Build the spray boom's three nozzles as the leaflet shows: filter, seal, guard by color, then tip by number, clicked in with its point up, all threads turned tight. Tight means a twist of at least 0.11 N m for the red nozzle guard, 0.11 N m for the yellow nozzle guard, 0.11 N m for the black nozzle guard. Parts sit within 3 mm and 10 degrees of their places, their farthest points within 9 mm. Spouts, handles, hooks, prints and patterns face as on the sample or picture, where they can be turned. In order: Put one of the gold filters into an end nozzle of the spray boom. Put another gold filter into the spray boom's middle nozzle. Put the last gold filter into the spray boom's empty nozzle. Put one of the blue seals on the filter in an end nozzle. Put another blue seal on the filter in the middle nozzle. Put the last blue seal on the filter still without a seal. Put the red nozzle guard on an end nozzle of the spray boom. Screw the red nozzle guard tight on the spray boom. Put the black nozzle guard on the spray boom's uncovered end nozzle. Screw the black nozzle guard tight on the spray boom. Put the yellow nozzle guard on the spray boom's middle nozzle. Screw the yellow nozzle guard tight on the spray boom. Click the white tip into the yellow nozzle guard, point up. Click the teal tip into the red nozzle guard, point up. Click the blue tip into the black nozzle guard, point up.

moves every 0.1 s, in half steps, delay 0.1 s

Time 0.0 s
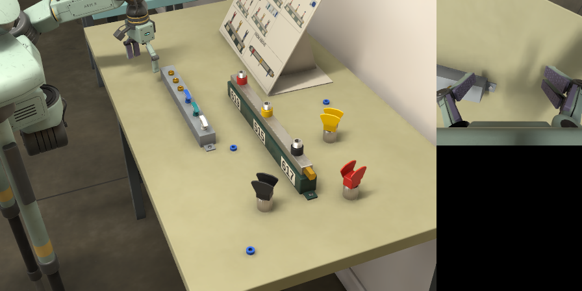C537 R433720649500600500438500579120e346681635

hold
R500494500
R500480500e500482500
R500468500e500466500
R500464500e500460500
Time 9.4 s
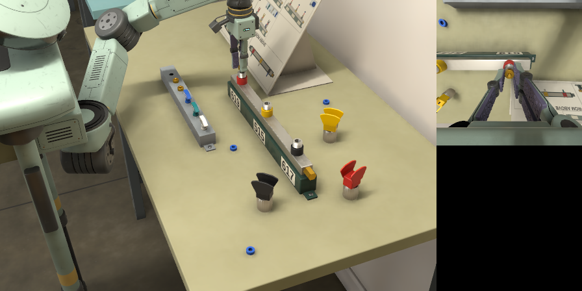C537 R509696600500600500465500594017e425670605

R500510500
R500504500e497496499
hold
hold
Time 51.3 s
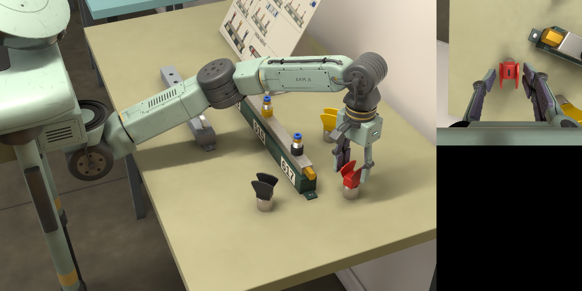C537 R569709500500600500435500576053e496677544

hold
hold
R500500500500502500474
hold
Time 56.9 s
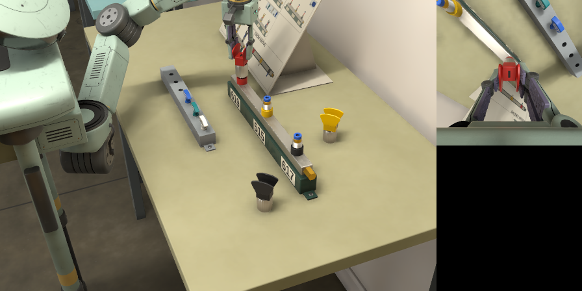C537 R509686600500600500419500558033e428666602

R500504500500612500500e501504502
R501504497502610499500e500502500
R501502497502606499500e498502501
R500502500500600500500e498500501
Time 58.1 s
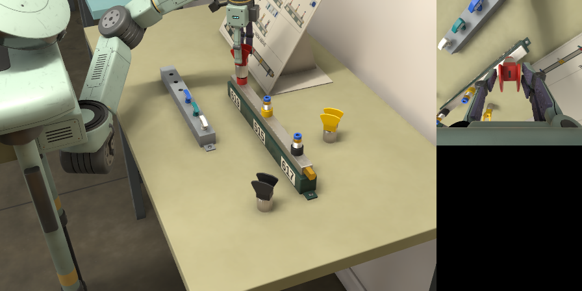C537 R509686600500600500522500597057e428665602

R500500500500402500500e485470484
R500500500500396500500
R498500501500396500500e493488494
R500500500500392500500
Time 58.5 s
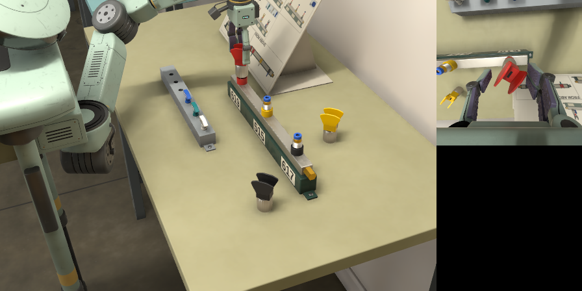C537 R509686600500600500462500593069e426660599

R500500500500392500500e500500500
R500498500500392500500
R501500502500394500500e501502502
R500500500500392500500e501502502
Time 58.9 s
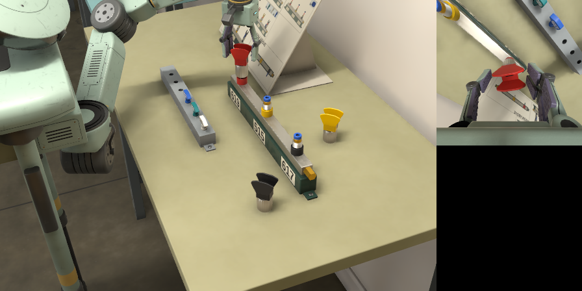C537 R509686600500600500404500528069e425659599

R500502500500394500500e501506504
R500500500500394500500
R500498500500396500500e500500500
R500498500500398500500
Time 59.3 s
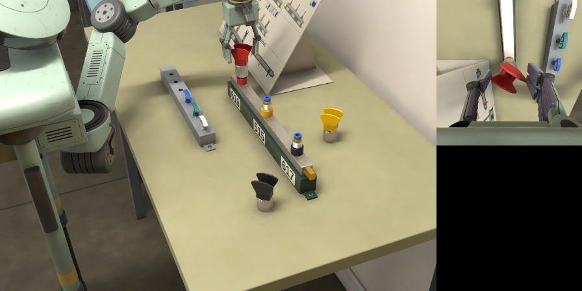C537 R509686600500600500413500451069e425660599

R500502500500408500481
R500500500500428500500
R500500500500450500460
R500500500500472500465
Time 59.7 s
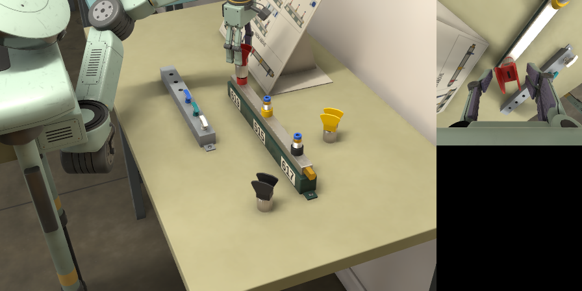C537 R509686600500600500455500411059e424657597

R500500500500492500500
R500500500500532500500
R500500500500568500500
R500502500500594500500
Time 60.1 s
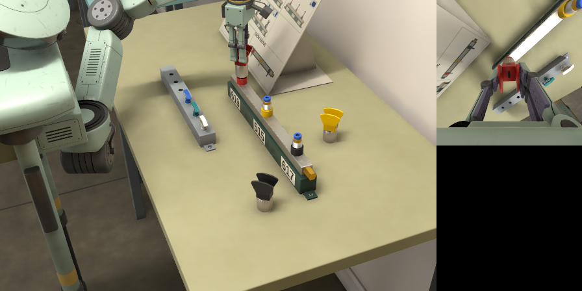C537 R509686600500600500448500414034e425659599

R500502500500606500500
R500502500500612500492e515532516
R500502500500612500500e511522511
R500500500500612500500e507514506
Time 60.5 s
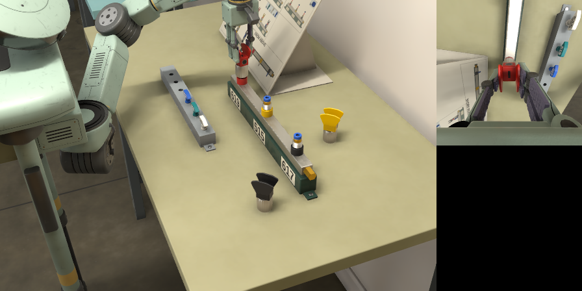C537 R509686600500600500403500475033e428666602

R500500500500614500500e503506503
R500500500500612500500e500502500
R500500500500614500500e500500500
R500500500500612500500e500500500
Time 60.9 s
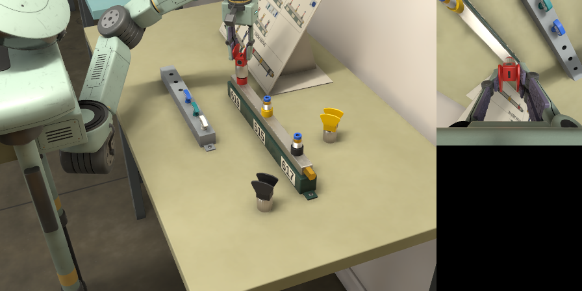C537 R509686600500600500417500555033e428667603

R500500500500612500500e500500500
R502500499500612500500e500500500
R502500499500610500500e500500500
R501500497500602500500e497500499
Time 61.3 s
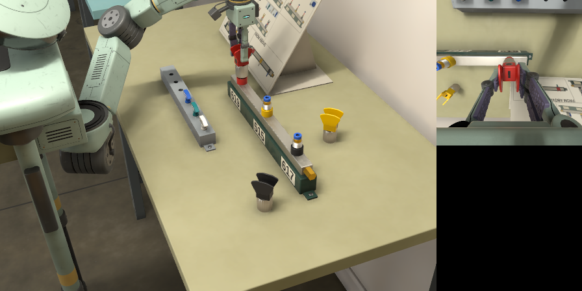C537 R509686600500600500485500599033e429667603

R499500498500586500500e500500500
R499500498500552500500
hold
hold
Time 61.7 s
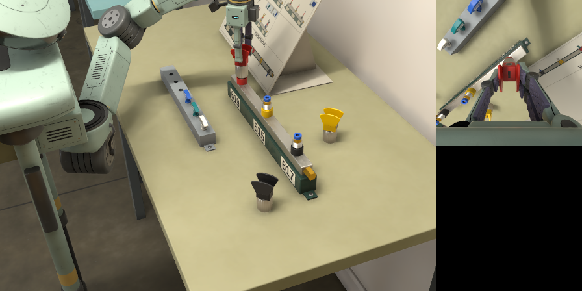C537 R509686600500600500534500594033e429667603

hold
R501500497500500500510
hold
hold
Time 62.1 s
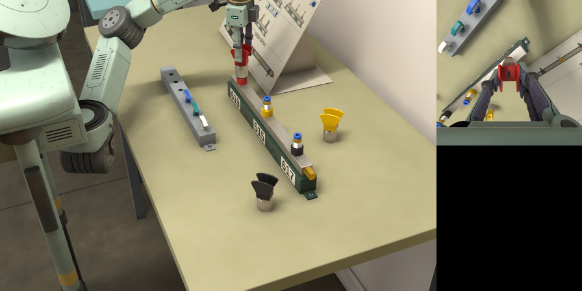C537 R509686600500600500536500593034e429667603

R500500500
hold
hold
R500500500500484500526
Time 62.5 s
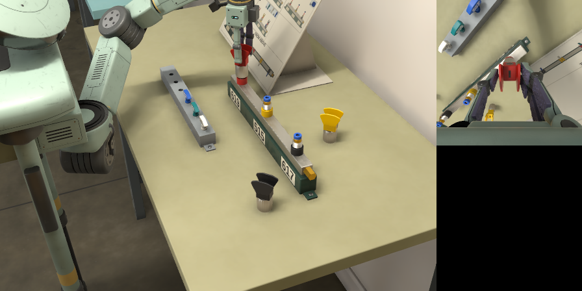C537 R509686600500600500536500593043e429667603

R500500500500460500500e491486493
R500500500500434500500
R498500501500410500500e486472486
R500500500500398500500
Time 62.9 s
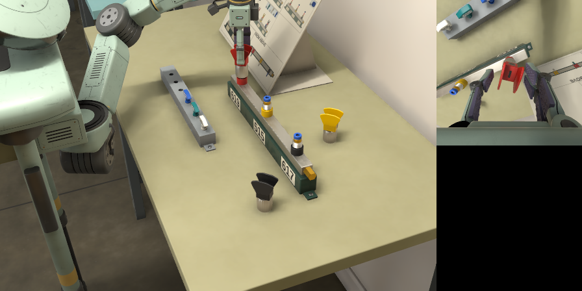C537 R509686600500600500491500600069e427663601

R500500500500392500500
R500500500500394500500e493490494
R500500500500394500500e497498499
R500500500500394500500e498502501
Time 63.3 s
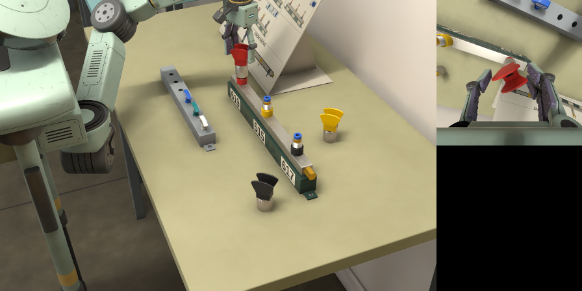C537 R509686600500600500423500563069e425660599

R500500500500392500500e498500501
R500500500500394500500e498500501
R500500500500394500500e501506504
R500500500500394500500
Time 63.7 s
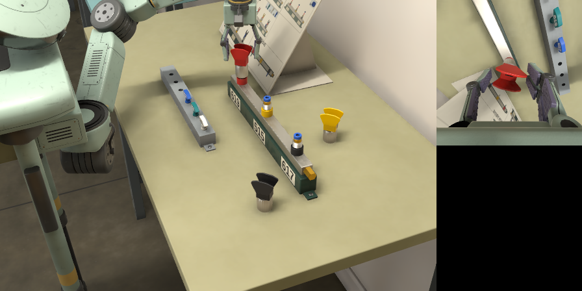C537 R509686600500600500401500489069e425660599

R501500502500394500500e500502500
R500498500500398500500
R500500500500404500500
R500500500500416500481
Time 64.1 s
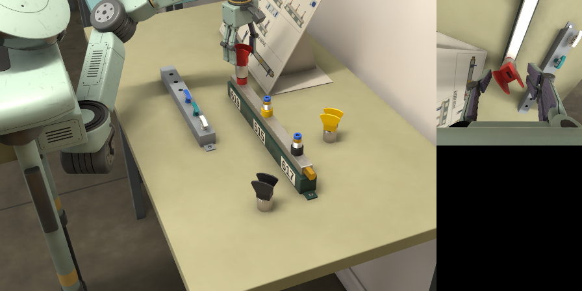C537 R509686600500600500435500424069e425658598

R498500501500438500500
R500500500500462500460e499496498
R500500500500480500462
R500500500500510500500
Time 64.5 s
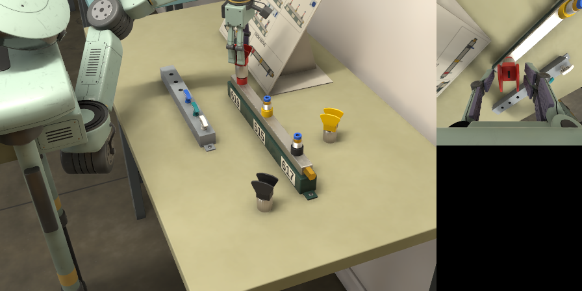C537 R509686600500600500464500407050e424657597

R500500500500550500500
R500502500500584500500
R500502500500604500500e514532518
R500502500500612500500
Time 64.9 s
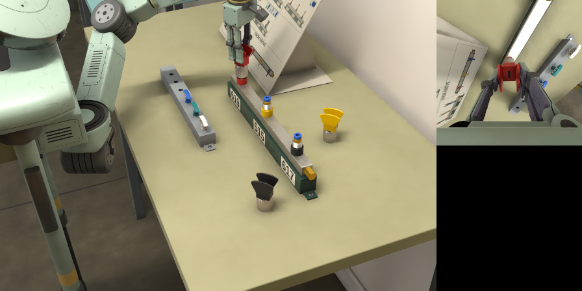C537 R509686600500600500421500439033e426662600

R500502500500610500500e515530516
R500502500500610500492e511520511
R500502500500612500500e506510504
R500502500500612500500e503502501
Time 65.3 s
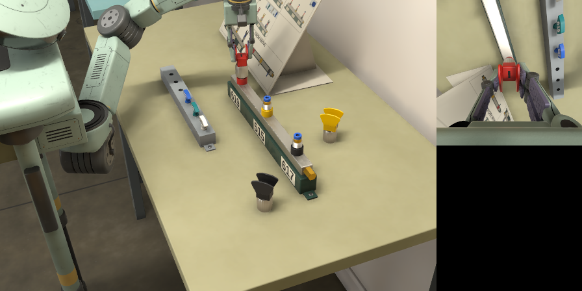C537 R509686600500600500400500506033e428666603

R500502500500614500500e500500500
R500502500500612500500e500500500
R500502500500612500500e500500500
R500502500500612500500e500500500
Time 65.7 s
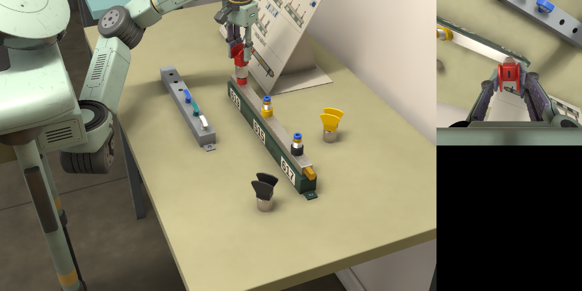C537 R509686600500600500438500578033e428667603

R499502498500612500500e500500500
R501500497500608500500e500500500
R501500497500598500500e498500501
R499500498500572500500
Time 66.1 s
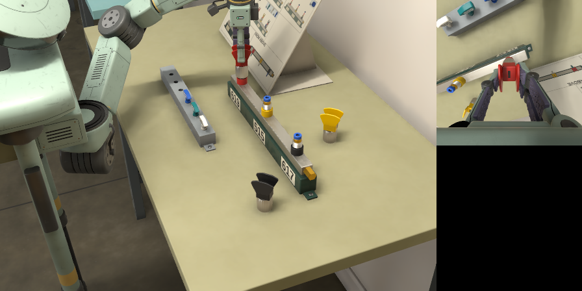C537 R509686600500600500521500598033e428667603

R499500498500534500500e500500500
hold
hold
R499500498500500500510
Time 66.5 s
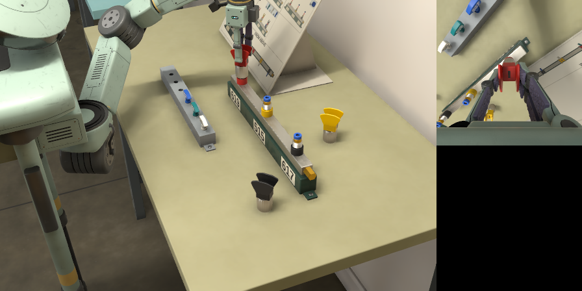C537 R509686600500600500535500594033e429667603

hold
hold
hold
R503500501500494500526
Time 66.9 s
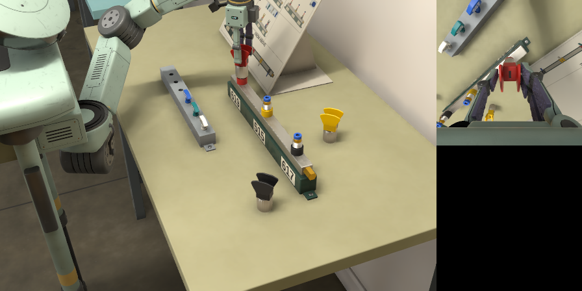C537 R508686600500600500536500593043e428667603

R502500499500472500500
R500500500500446500500
R498500501500422500500e485476489
R498500501500404500500
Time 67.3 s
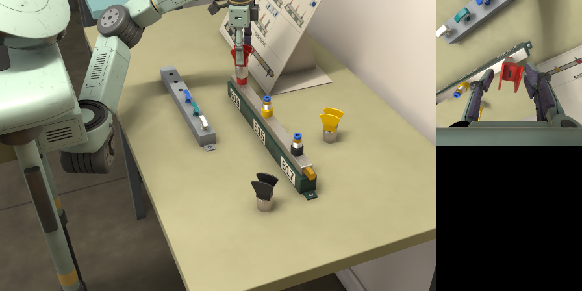C537 R509686600500600500500500600069e427664601

R500500500500394500500e484468483
R502500499500394500500e493486492
R500500500500394500500
R500500500500392500500e498502501
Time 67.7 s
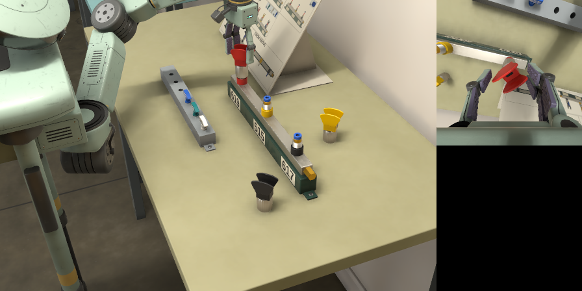C537 R509686600500600500430500571069e425660599

R500500500500392500500
R500500500500392500500e501504502
R500500500500392500500
R501500502500392500500e501504502
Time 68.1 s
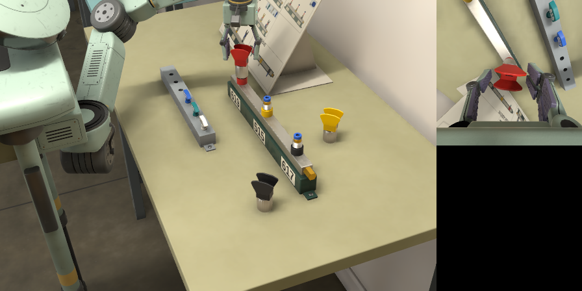C537 R509687600500600500400500499069e425660599

R500498500500394500500e501502502
R500500500500396500500e501506504
R500500500500398500500
R500500500500408500481
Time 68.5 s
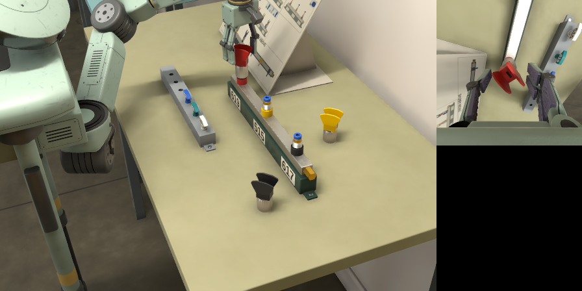C537 R509686600500600500423500436069e425660599

R500500500500430500500
R498500501500450500460
R500500500500472500463
R500500500500492500500
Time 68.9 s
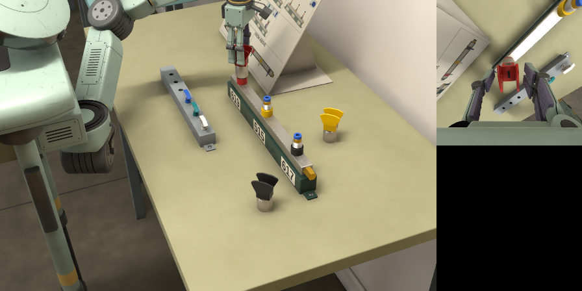C537 R509686600500600500463500407049e424657597

R500500500500530500500
R500500500500566500500
R500502500500590500500
R500502500500602500500e513530516
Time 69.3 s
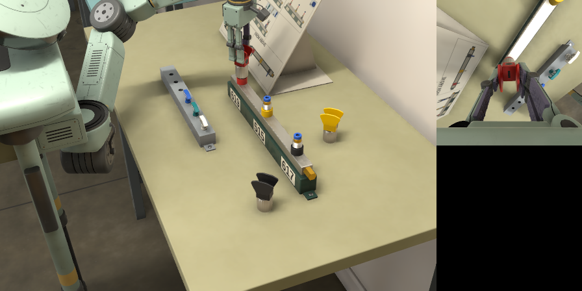C537 R509686600500600500436500423034e425659599

R500502500500608500492
R500500500500608500500e514528514
R500500500500610500500e510518509
R499500498500608500500e503506503
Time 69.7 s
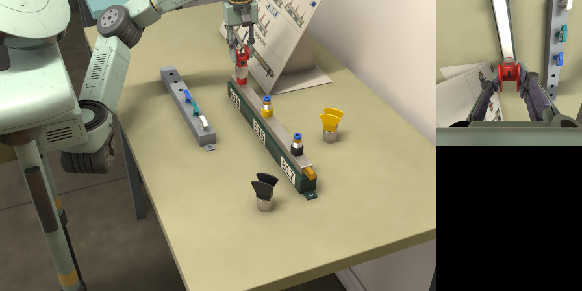C537 R509686600500600500400500501033e428667603

R499500498500608500500e500502500
R500500500500608500500e500500500
R500500500500602500500e500500500
R499500498500590500500e500500500
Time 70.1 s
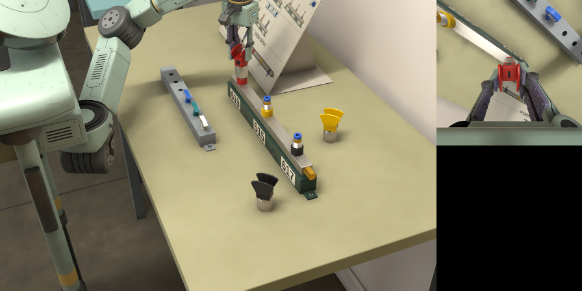C537 R509686600500600500429500571033e428667603

R499500498500570500500e500500500
R499500498500548500500
R499500498500534500500e500500500
R499500498500524500500
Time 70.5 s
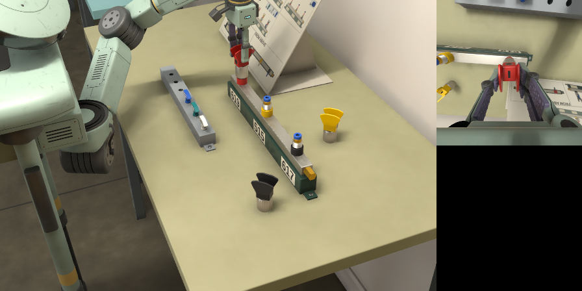C537 R509686600500600500461500592033e429667603

R499500498500516500500
R499500498500510500500
R499500498500506500500e497496499
hold
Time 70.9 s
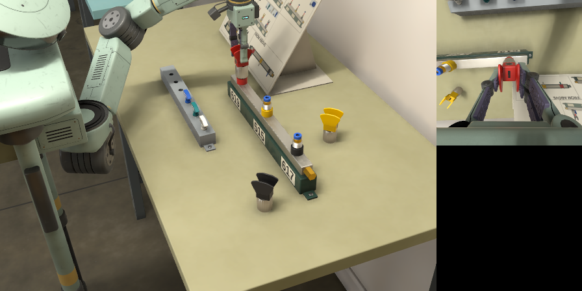C537 R509687600500600500472500596033e429667603

hold
hold
R499500498500506500500
R499500498500512500500
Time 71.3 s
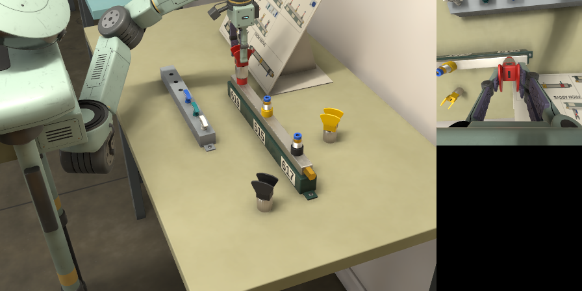C537 R509687600500600500473500596033e428667603

hold
hold
R499500498500528500500e497496497
R499500498500554500500e497496497
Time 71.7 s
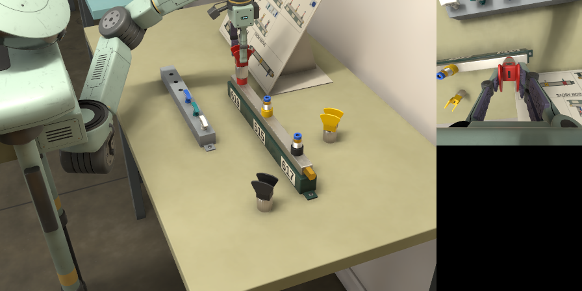C537 R509687600500600500486500599033e429667603

R499500498500540500500
R499500498500514500500
hold
hold
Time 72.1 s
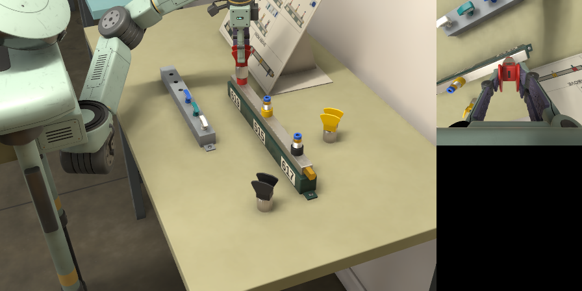C537 R509687600500600500504500600033e429667603

R499500498500528500500e498498501
R499500498500554500500e498498501
R499500498500540500500
R499500498500516500500
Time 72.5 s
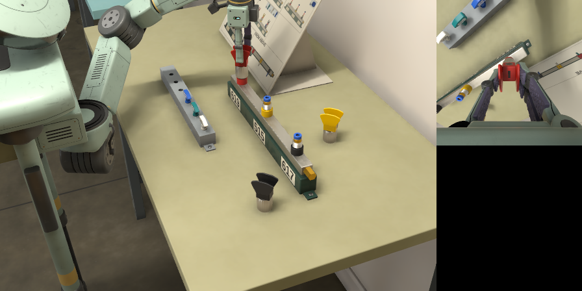C537 R509687600500600500529500596033e428667603

hold
hold
R499500498500528500500e497498499
R499500498500552500500e497498499
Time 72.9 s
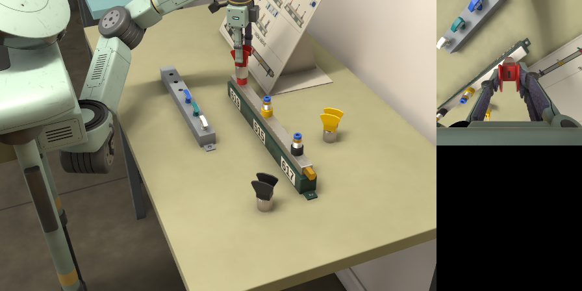C537 R509687600500600500532500595033e429667603

R499500498500540500500
hold
hold
hold
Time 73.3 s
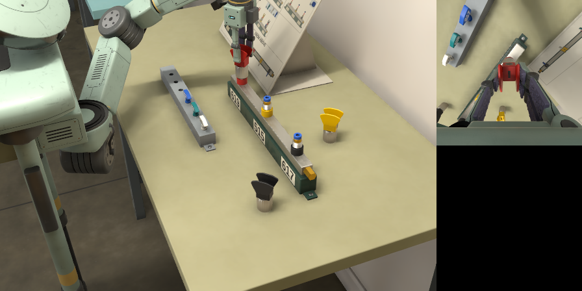C537 R509687600500600500553500585033e429667603

R499500498500530500500e497500499
R499500498500554500500e497500499
R499500498500542500500
hold
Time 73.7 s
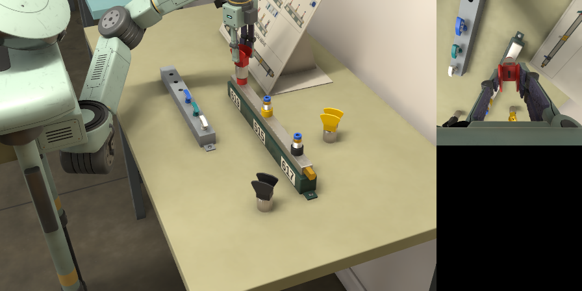C537 R509687600500600500573500569033e429667603

hold
hold
R499500498500530500500e498498501
R499500498500554500500e500498500
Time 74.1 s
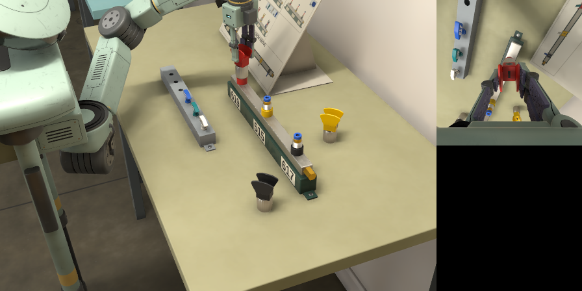C537 R509687600500600500575500566033e429667603

R499500498500542500500
R501500497500528500490
R500500496502518499490
hold
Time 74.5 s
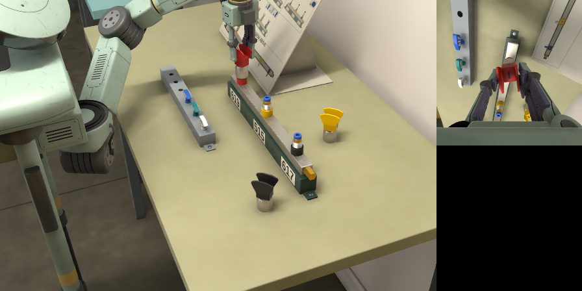C537 R508687601499600499585501553036e429667603

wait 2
R500500496502516499510
hold
R501500497
R500502500502506499500
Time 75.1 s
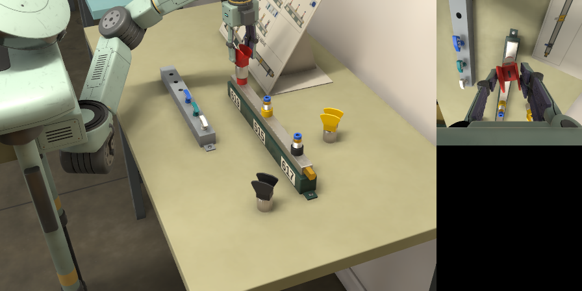C537 R509687600500600499588501548046e429667603

R500502500502490499500
R500500500500462500500e491486493
R500498500500458500500
R500498500500478500500
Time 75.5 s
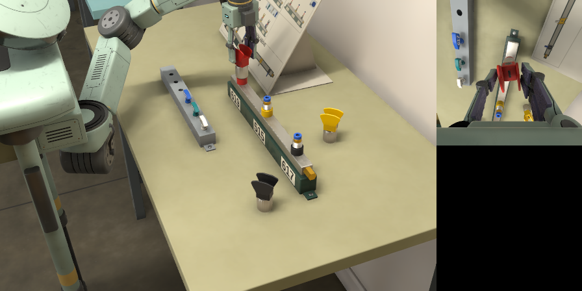C537 R509687600500600500582500558046e428666602

hold
R501502502500498500500
hold
hold
